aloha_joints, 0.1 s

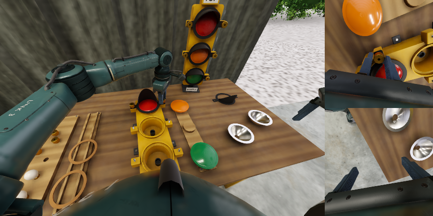R joints 137 95 -118 116 -85 108 -70, 321 -448 1026, 0 0 -100, 100 5 0, 110. L joints 89 9 -88 64 89 -92 126, 548 27 948, -1 0 -100, -95 32 1, 30. Torso joints 376. Base. Head 3 44. Camera 111 4 1308, 72 4 -69, 5 -100 0
[1.561, 0.162, -1.534, 1.113, 1.552, -1.603, 2.199, 0.27, 2.390, 1.654, -2.064, 2.018, -1.481, 1.890, -1.226, 1.00, 0.376, 0.000, 0.000, 0.000, 0.053, 0.767]

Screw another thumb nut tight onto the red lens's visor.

[1.560, 0.163, -1.534, 1.113, 1.552, -1.603, 2.194, 0.02, 2.390, 1.654, -2.065, 2.018, -1.480, 1.890, -1.226, 1.00, 0.376, 0.000, 0.000, 0.000, 0.053, 0.765]
